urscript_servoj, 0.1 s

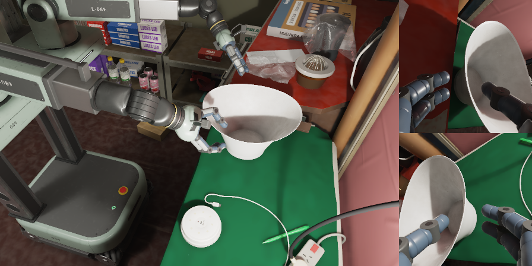R joints 0 85 71 38 -46 86, 696 -65 207, 65 44 -63, 0 -82 -57, 40, tips 0 -29 145, 12 28 146, -12 28 146. L joints 22 86 109 47 -61 66, 696 260 207, 64 -44 -63, 0 -82 57, 39, tips 0 29 146, 12 -28 146, -12 -28 146. Torso joints 612. Camera 793 -595 769, -20 67 -72, 96 28 0
servoj([0.0033, 1.4853, 0.071, 0.6582, -0.8021, 1.4928]) # right
rq_move(174) # right
set_thumb([0.000, -0.029, 0.145]) # right
set_index([0.012, 0.028, 0.146]) # right
set_middle([-0.012, 0.028, 0.146]) # right
servoj([0.3825, 1.4926, 0.109, 0.8282, -1.0676, 1.1588]) # left
rq_move(176) # left
set_thumb([0.000, 0.029, 0.146]) # left
set_index([0.012, -0.028, 0.146]) # left
set_middle([-0.012, -0.028, 0.146]) # left
set_torso([0.612])

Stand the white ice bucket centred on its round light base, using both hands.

servoj([-0.0283, 1.4474, 0.095, 0.6600, -0.7533, 1.4946]) # right
rq_move(187) # right
set_thumb([0.000, -0.025, 0.145]) # right
set_index([0.012, 0.024, 0.146]) # right
set_middle([-0.012, 0.024, 0.146]) # right
servoj([0.3412, 1.4534, 0.127, 0.8331, -1.0098, 1.1570]) # left
rq_move(192) # left
set_thumb([0.000, 0.024, 0.146]) # left
set_index([0.012, -0.023, 0.146]) # left
set_middle([-0.012, -0.023, 0.146]) # left
